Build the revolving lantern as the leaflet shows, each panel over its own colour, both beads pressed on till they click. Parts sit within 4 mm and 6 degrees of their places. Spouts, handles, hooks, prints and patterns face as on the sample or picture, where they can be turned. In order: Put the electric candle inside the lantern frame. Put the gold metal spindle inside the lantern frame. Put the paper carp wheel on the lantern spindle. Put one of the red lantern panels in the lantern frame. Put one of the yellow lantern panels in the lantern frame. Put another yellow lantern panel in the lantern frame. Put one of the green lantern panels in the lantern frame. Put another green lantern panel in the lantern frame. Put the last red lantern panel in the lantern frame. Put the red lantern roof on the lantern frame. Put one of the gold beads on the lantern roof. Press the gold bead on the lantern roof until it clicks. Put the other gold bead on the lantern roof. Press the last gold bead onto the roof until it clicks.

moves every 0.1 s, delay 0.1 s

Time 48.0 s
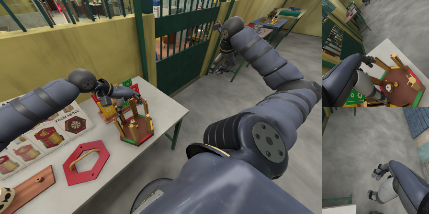C548 R580580391471595509593526527036t515521624i524572625m506572625r490540566l479539560e613559319 L468597339502600501425502434096t515511623i523395625m506402626r490460566l478461559e401556260

hold
Lm500497500
L499497499t500490501i500509501m500507500
L498489498500499500500t500484501i500515501m500512500
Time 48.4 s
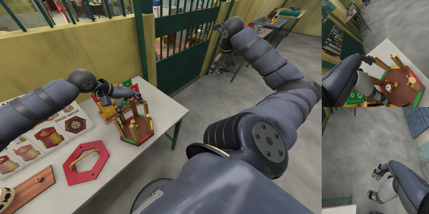C548 R580580391471595509593526527036t515521624i524572625m506572625r490540566l479539560e613559319 L468597339502600501425502434096t515512623i523395624m506394625r490460566l478461559e401556260

L493482495500497500500t500485501i500514501m500512500
L481477486500495500500t500488500i500511500m500512500
L469477478500494500500t500487500i500511500m500512500
L460483472499494500500t500486500i500510500m500512500e473489465
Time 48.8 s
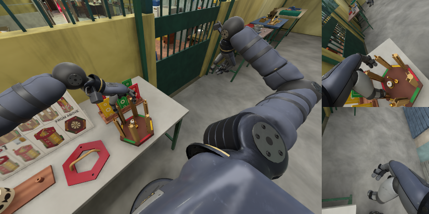C548 R580581391471595509593526527036t515521624i524572625m506572625r490540566l479539560e613559319 L462589334501600502428502430068t515494624i523412626m506410625r490460566l478461559e397552256

L457491468499494500500t500488500i500511500m500512500e472494459
L456497468499494500500t500490500i500511500m500512500e473500455
L456500468499495500500t500492500i500511500m500512500e477502455
L456500468499495500500t500499500i500502500m500501500
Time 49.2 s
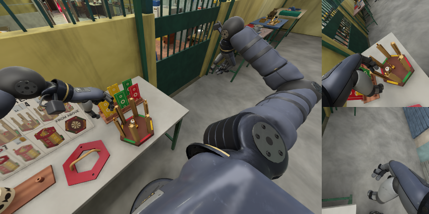C548 R580580391471595509593526528036t515521624i524572625m506572625r490540566l479539560e613559319 L444586321501600501435502424039t515479625i523426626m506425625r490460566l478461559e386550239

L456500469500495500500i500502500m500501500
L456500469500495500500t500500499i500502500m500501500
L456500468499494500500t500497499i500504499r500500499l501500499
L456500468499494500500t500496500i500502500m500504500r500500501l501500500e493501454
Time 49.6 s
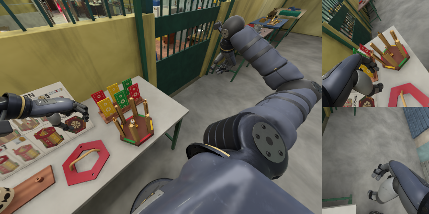C548 R580580391471595509593526528036t515521624i524572625m506572625r490540566l479539560e613559319 L425585308501600502441502419034t515478624i523430626m506428625r490460566l478461559e378551219

L456501468499495501500t500498500i500502500m500501500r500500499e496499456
L456502468499495501500t500501500i501500500m500501500r500500501l500500501e499501458
L456505469499495500500t500499500i500501500m500501500e501504460
L456507470499494500500t500498500i500501500m500502500r500500499l500500499e503504461
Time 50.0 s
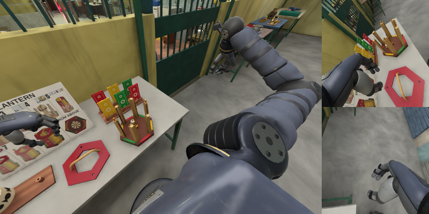C548 R580580391471595509593526527036t515521624i524572625m506572625r490540566l479539560e613559319 L406586294501600501448501414030t515476624i524432625m506430625r490460566l479461559e376552200

L457510469499494500500t500501500i499500500m500501500r500499500l500500501e505505462
L457513469500495500500t500500501i500499500r500499500l500500501e506504466
L457516470500495500500r500500501l500500501
L458517470499494501500t500499500
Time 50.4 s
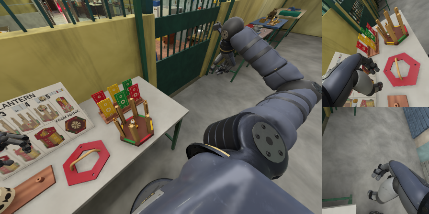C548 R580581391471595509593526528036t515521624i524572625m506572625r490540566l479539560e614559319 L387591280501600501455501411029t515476624i523432625m506432625r490459566l479461560e378555184

L459519470499494501500
L459520471500495500500
L459520471500495500500
L460520471499494500500
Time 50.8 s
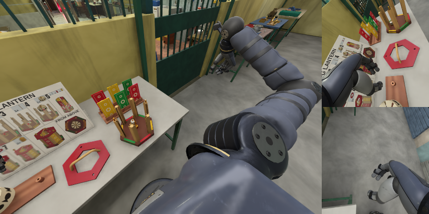C548 R580580391471595509593526528036t515521624i524572625m506572625r490540566l479539560e613559319 L369600267501600500463501407028t515475624i523431625m506432625r490460566l479461560e382557173

L462519472499494501500
L467517476499496501500
L473513481500497500500
L482509487500498500500
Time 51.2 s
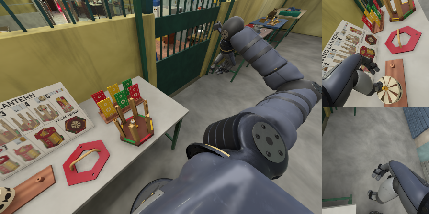C548 R580580391471595509593526528036t515521624i524572625m506572625r490540566l479539560e614559319 L353608256500600500470500405028t515475624i523431625m506432625r490460566l479461560e384558168

L489505493500498500500
L496502497
hold
hold
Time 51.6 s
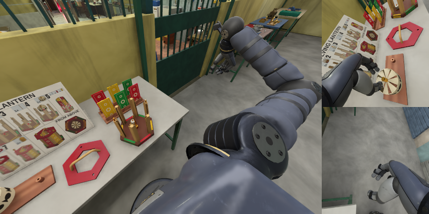C548 R580580391471595509593526528036t515521624i524572625m506572625r490540566l479539560e614559319 L349609253501600500472500404028t515475624i523431625m506432625r490460566l479461560e384559167

L500500500
L500502500
L500509501
L500516501500500501500e498500503
L500521501
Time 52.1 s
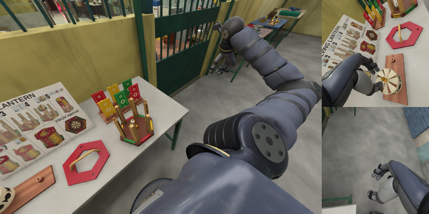C548 R580580391471595509593526528036t515521624i524572625m506572625r490540566l479539560e613559319 L349611253501600500472500404028t515475624i523431625m506432625r490460566l479461560e384559167

L500521500
L501518499
L500510500
L500504500
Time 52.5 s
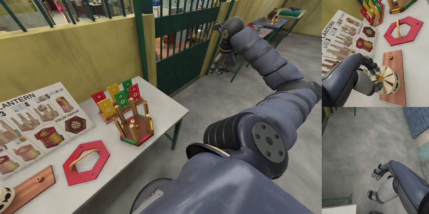C548 R580580391471595509593526528036t515521624i524572625m506572625r490540566l479539560e614559319 L349620254500600500472500404028t515475624i523431625m506432625r490460566l479461560e384560168

L500501500
hold
Lt500496500i500505500m500505500
hold
